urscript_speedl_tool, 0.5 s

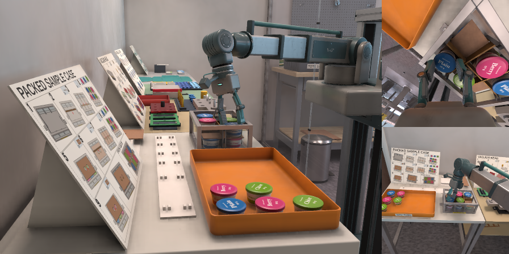R 122 234 1036, 19 97 -15, -75 24 61, 49. Camera 328, 0 24 97, 100 0 0

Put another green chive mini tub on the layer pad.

speedl(in_tool([0.072, -0.046, -0.099, -0.07, 0.01, 0.40]), a=5)
rq_move(96)
